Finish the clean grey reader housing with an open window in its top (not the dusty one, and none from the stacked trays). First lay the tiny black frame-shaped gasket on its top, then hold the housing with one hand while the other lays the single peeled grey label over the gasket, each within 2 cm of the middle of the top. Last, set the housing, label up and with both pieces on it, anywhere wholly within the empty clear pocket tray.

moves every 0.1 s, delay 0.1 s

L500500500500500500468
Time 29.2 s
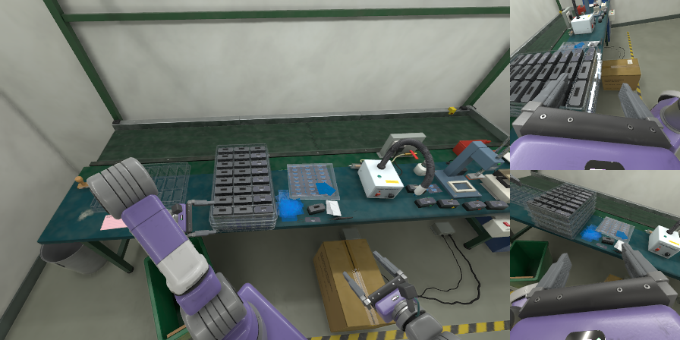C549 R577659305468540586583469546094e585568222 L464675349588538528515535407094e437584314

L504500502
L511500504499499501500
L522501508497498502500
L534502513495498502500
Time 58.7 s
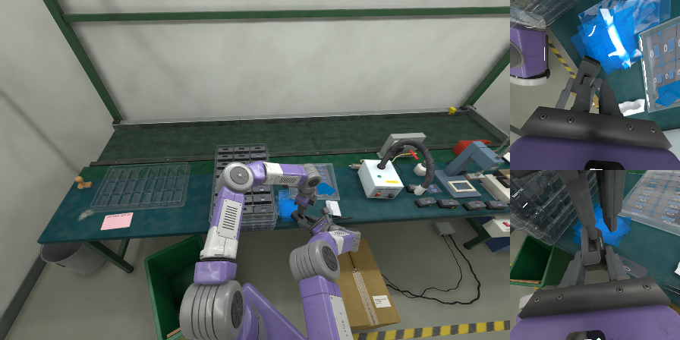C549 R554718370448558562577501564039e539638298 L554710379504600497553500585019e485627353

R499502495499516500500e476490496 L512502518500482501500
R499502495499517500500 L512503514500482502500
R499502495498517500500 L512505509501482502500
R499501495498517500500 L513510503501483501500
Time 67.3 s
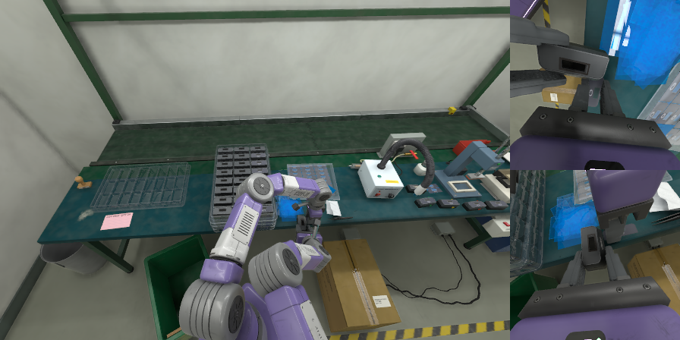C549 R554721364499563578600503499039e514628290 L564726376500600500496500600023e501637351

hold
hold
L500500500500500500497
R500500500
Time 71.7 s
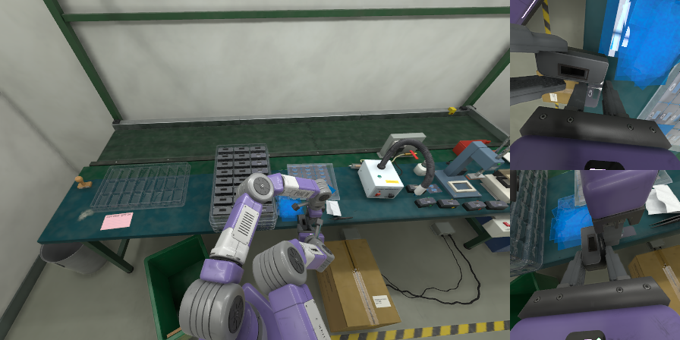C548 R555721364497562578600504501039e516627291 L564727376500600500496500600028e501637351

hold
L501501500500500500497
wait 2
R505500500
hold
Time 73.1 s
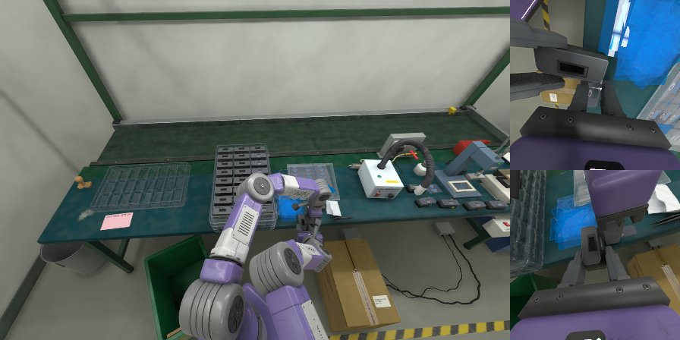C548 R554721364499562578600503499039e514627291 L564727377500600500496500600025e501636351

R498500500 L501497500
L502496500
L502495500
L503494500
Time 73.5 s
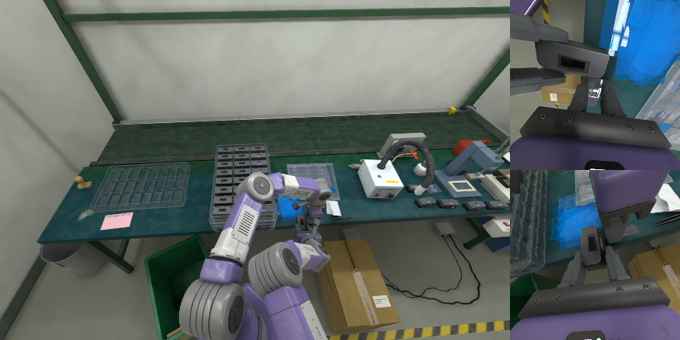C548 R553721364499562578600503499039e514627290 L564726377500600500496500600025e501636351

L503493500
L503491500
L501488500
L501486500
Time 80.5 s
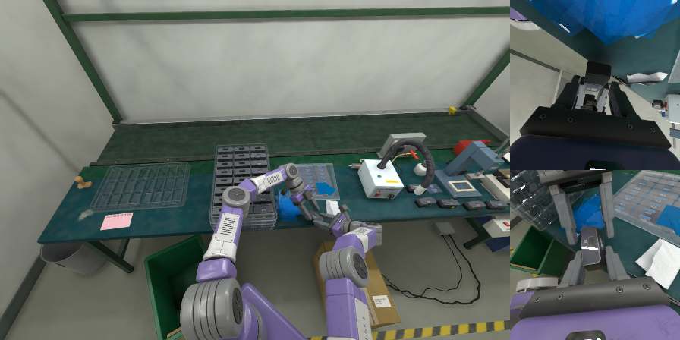C549 R571717372439557555567500575039e559645297 L567714376555568451567500575054e484657352

hold
hold
L500500500500500500494
hold
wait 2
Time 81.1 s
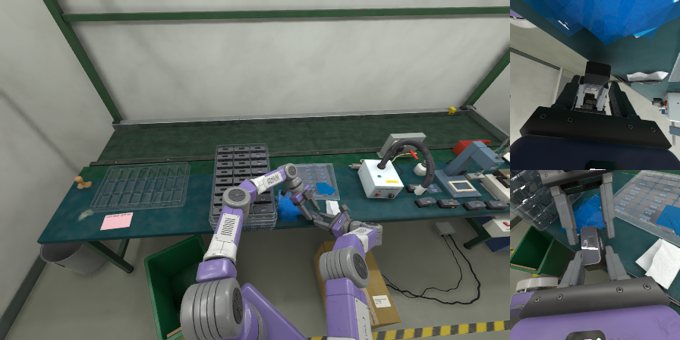C549 R571717372439557555567500575039e559645297 L567714376556567451567499575054e484658352

L500500500500500500494
hold
L500500500500500500494
hold
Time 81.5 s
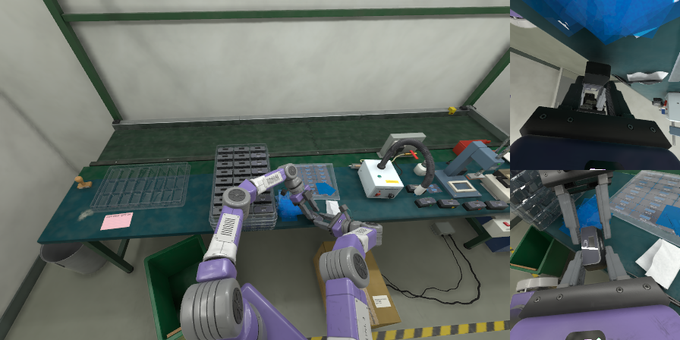C549 R571717372439557555567500575039e559645297 L567714376556567451567499575042e484658352

L500500500500500500494
hold
hold
hold
R500500500500500500523
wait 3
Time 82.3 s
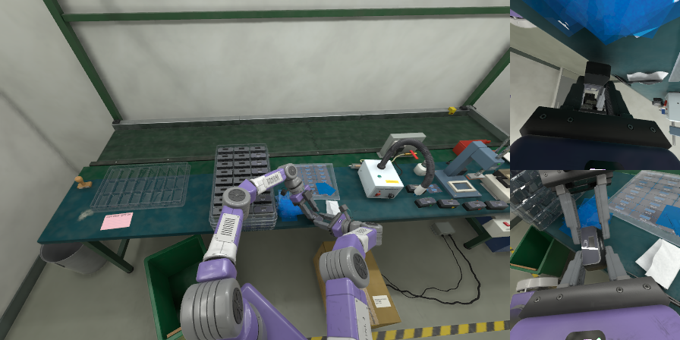C549 R571717372439557555567500575039e559645297 L567714376556567451567499575039e484658352

hold
hold
hold
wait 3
R504499496
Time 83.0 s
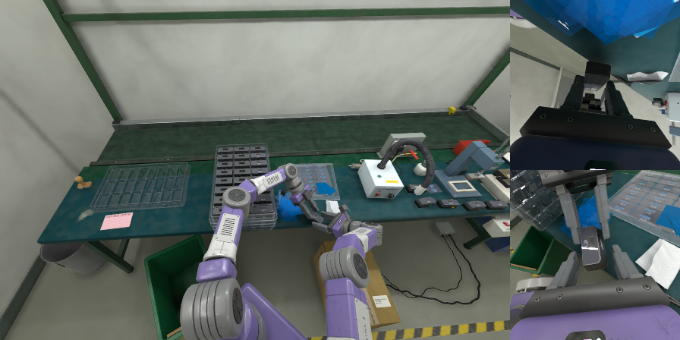C549 R571717372439557555567500575062e559645297 L567714376556567451567499575039e484658352

R510498491 L500498500
R518497482 L500492500500499501500
R524495475e509494498 L500483501500498501500e491494501
R525488467e506490500 L499470501500497500500
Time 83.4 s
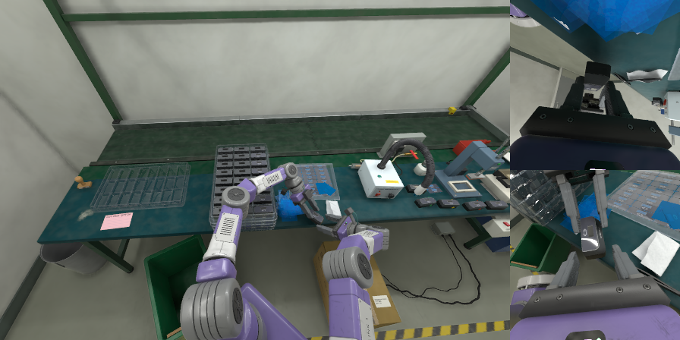C549 R577716367439557555567500575062e561643297 L567712376556567451566500575039e484657352

R522481464 L499458502499495499500
R516478465 L500449502500495499500
R512479468 L499447502500494500500
R508484477 L496446502500494500500
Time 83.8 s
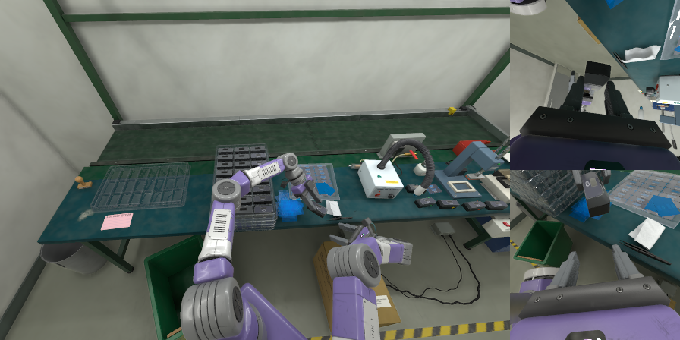C548 R586709353439557555567500574062e563636297 L567694377559567455561499579039e477649353

R504490485e499494500 L490448504499493500500
R501496493 L481456506499490500500
L473465508499487500500e461480493
R500500500 L466477509500484499500
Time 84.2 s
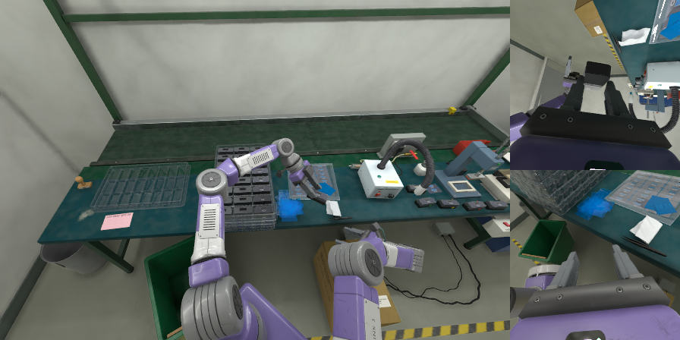C549 R587705347439557555567500575062e562632297 L561674379564567463549500587039e467635353

L461486510500483499500
L455493511500482500500
L451497512500482500500
R500500500 L449499512500482500500
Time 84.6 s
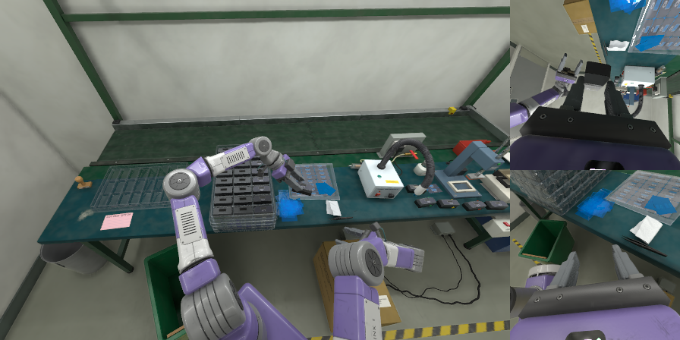C549 R588705347439557555567500575062e562632297 L543668383572567481525500597039e447628346

L448500512499482500500e458490472
L448499512499482500500e461492470
L448499513500482500500
L448499513500482500500
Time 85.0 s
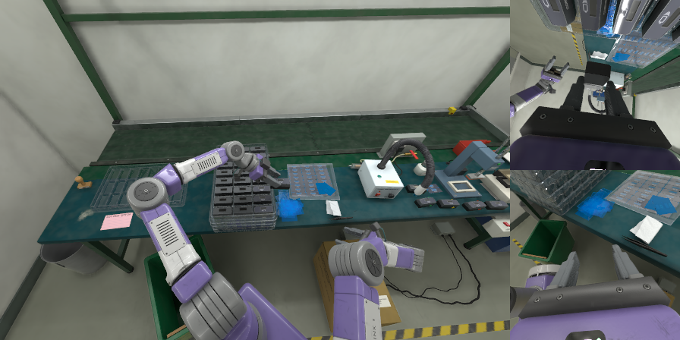C549 R588705347439557555567500575062e562632296 L521667387575567501498500600039e428623333

L448500512500482500500
L448500512500482500500
L448499512500482500500
L447500511500482500500
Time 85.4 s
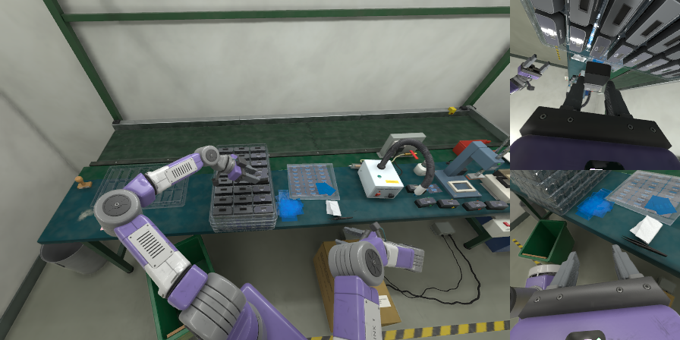C549 R588705347439557555567500575062e562632297 L501667392572567519475500597039e417618319

L447501509500481500500
L446501508500481500500e486493470
L445501507500482500500e488495472
L445501507500482500500e490494473
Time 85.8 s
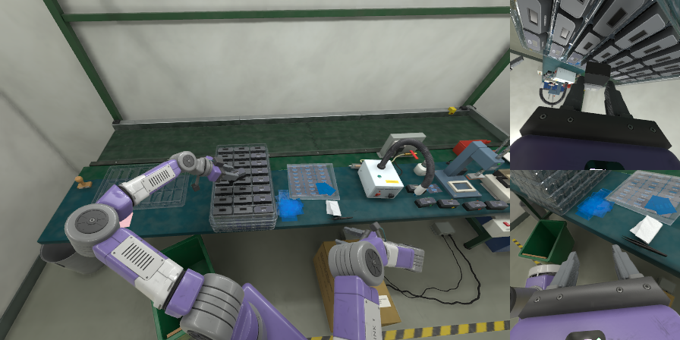C548 R588705347439557555567500575062e562632297 L475667395563567540446500584039e410614306

L445502506500482500500e492494475
L444502504500481500500e494493476
L446502503500482500500e494497478
L456502502499486500500e487524481
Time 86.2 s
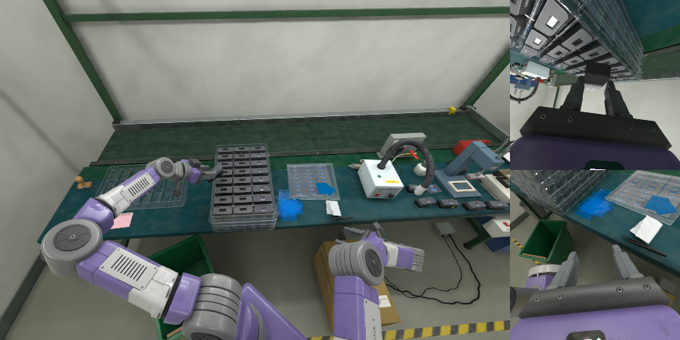C549 R588705347439557555567500575062e562632297 L454668397552566554428500569039e407612294

L464502503500488500500e481554483
L465502503500488501500e485556487
L460501503500487501500e491547489
L453502503500484500500e494543490
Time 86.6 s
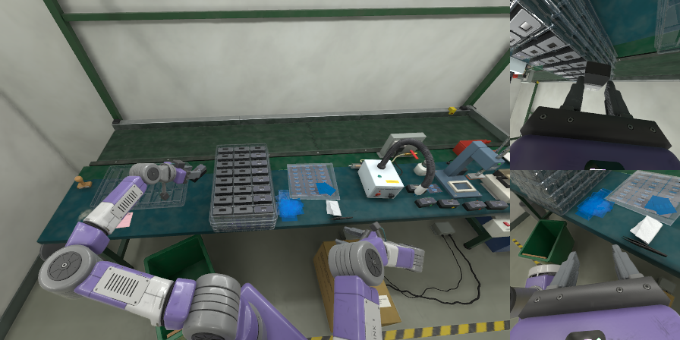C549 R588704347439557555567500575062e562632296 L435668397539567563415500552039e401628287

Re502499500 L446503503500482500500e497537491
L443504503500481500500e499526492
L446506503500482500500e500519494
L451509502500482501500e501517496
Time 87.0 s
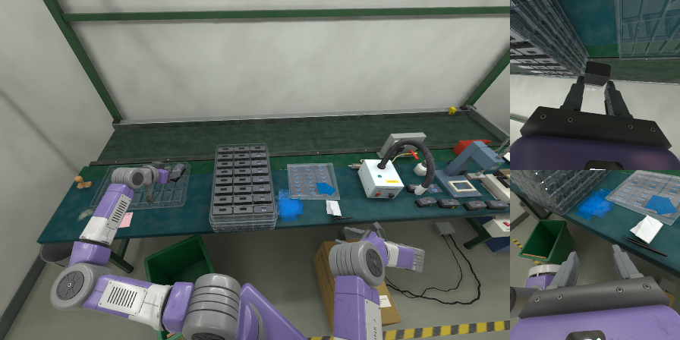C549 R588704347439557555567500575062e562631296 L412669398522567571404501528039e400643283

L457518502500483501500e501514497
L462528503500484500500e502516497
L469539502500487500500
L479546502500490501500
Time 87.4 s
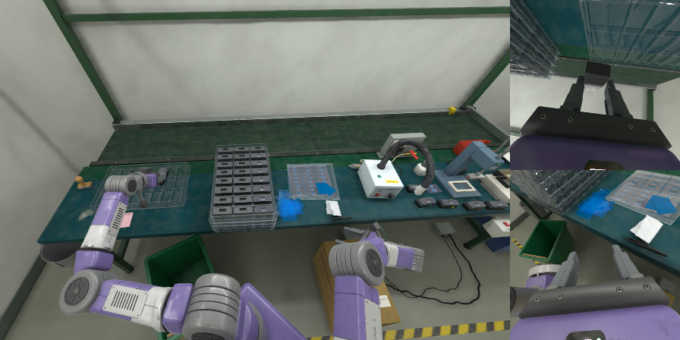C549 R588705347439557555567500575062e562632296 L394679399504567574400501504039e400651281

L486551502500492501500
L492549502500493500500e506527501
L495541501500495500500e506524502
L497529501500496500500e505517501
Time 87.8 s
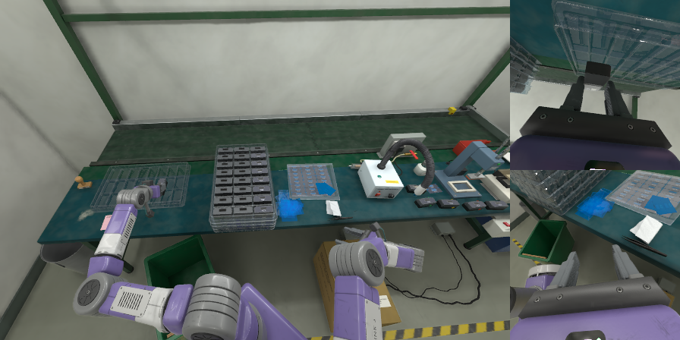C549 R588705347439557555567500575062e562632296 L388700399495567574400501493039e402660281

L498515501
L499507500
hold
hold
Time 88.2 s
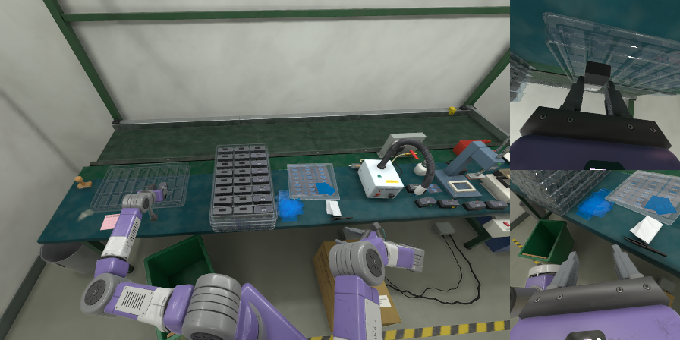C549 R588705347439557555567500575062e562632296 L388706399493567574400500490039e404665282

hold
L501504501
L501510501
L501514501
L501513502
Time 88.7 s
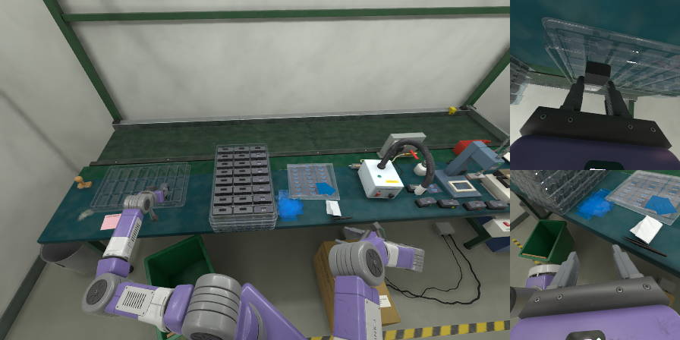C549 R588705347439557555567500575062e562632296 L388709400493567574400500490039e404666282

L500511501
L500511501
L500509500
L500509500
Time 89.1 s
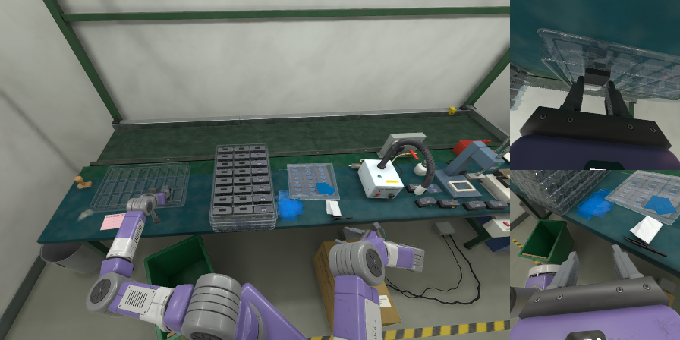C549 R588705347439557555567500575062e562632296 L388714400493567574400500491039e405668283

L500509500
L500508500
hold
hold
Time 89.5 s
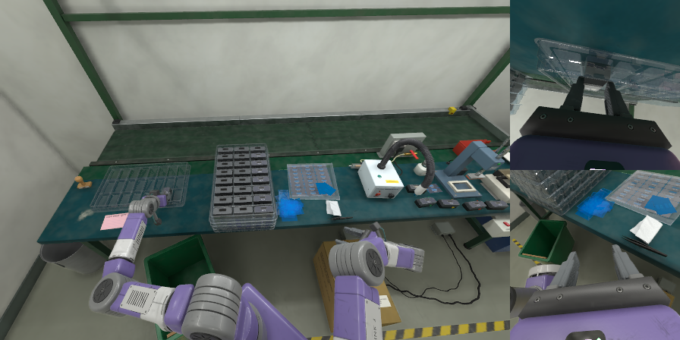C549 R588705347439557555567500575062e562632296 L388717400493567574400500490039e406669283

hold
L500502500
L500503500
hold
hold
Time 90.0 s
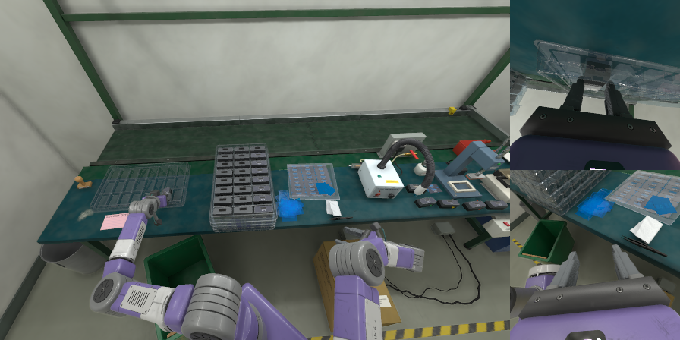C549 R588705347439557555567500575062e562632296 L388718400493567574400500490039e406670284

hold
L500501500
L500502500e502505500
hold
hold
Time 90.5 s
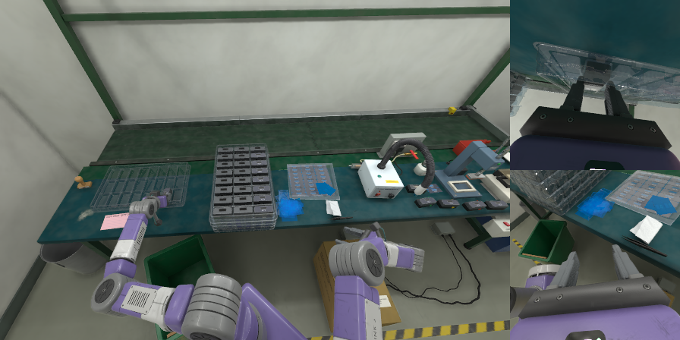C549 R588705347439557555567500575062e562632296 L388719400493567574400500491039e406671284

hold
L500500500
L500501500
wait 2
L500501500
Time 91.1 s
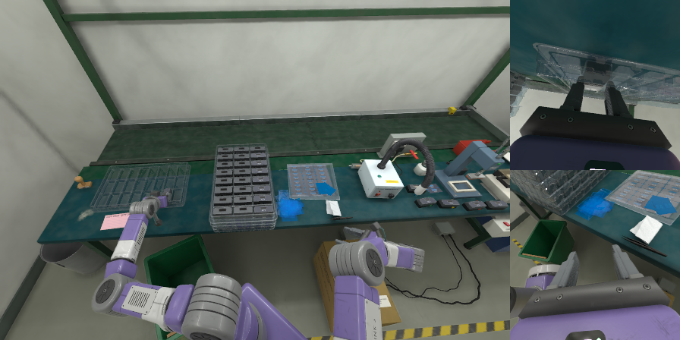C549 R588705347439557555567500575062e562632296 L388719400493567574400500490039e406671284

hold
L500502500
hold
hold
L500501500499500500517
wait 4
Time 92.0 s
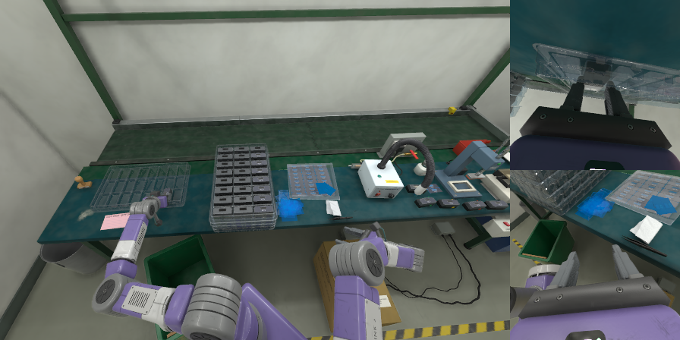C548 R588705347439557555567500575062e562632297 L388719400493567574400500490039e406671284

hold
hold
hold
hold
hold
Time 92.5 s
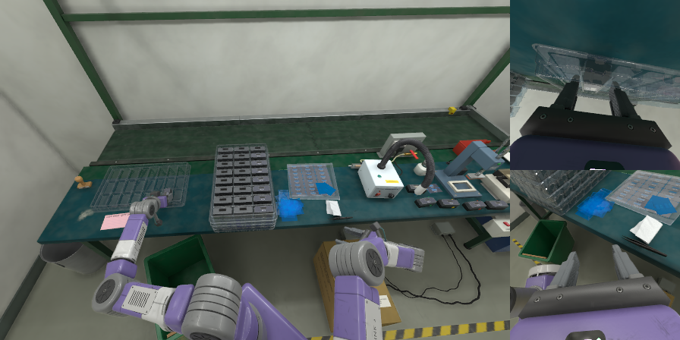C548 R588705347439557555567500575062e562632297 L388719400493567574400500490056e406671284

L500494499
L500486498
L500472496
L500462493500500500524
L501455490e493483488
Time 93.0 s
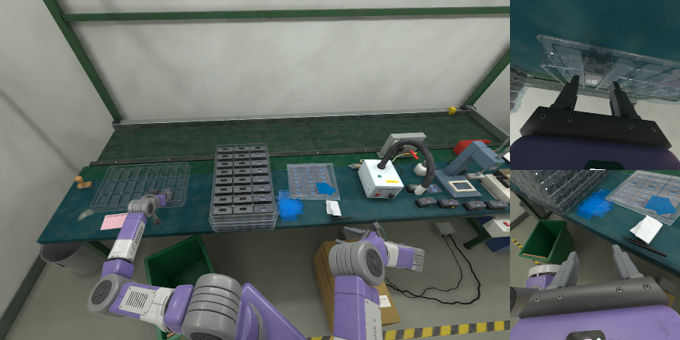C549 R588705347439557555567500575062e562632296 L388713399493567574400500490056e405668282

L501453488e499500489
L501454487e503511492
L500460487e502508495
L500470491e501503497
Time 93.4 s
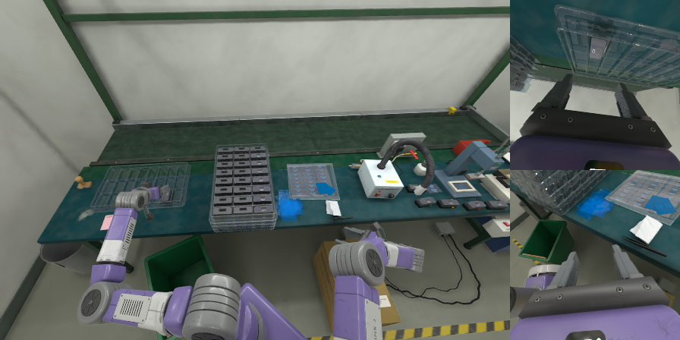C548 R588705347439557555567500575062e562632297 L389694394493567574400500490080e404666278

L501481495e500500499
L501491498
hold
hold
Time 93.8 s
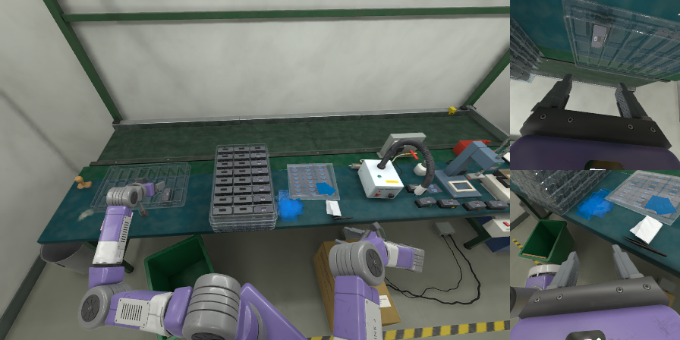C549 R588705347439557555567500575062e562632296 L389684391493567574400500490080e404666277

hold
hold
hold
hold
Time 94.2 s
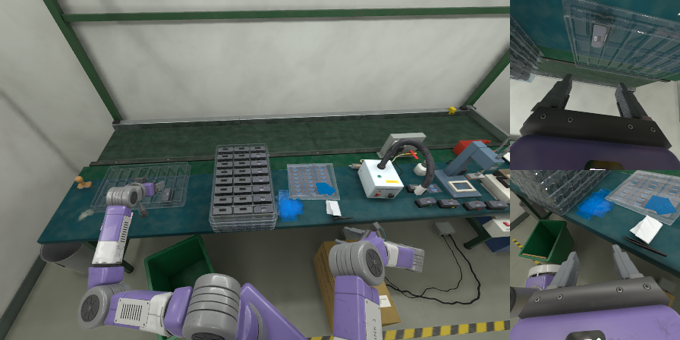C549 R588705347439557555567500575062e562632296 L389684391493567574400500490080e404666277

hold
hold
hold
hold
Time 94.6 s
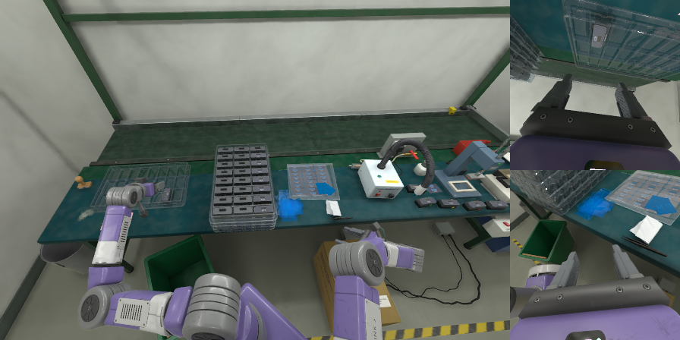C549 R588705347439557555567500575062e562632296 L389684391493567574400500490080e404666277

done
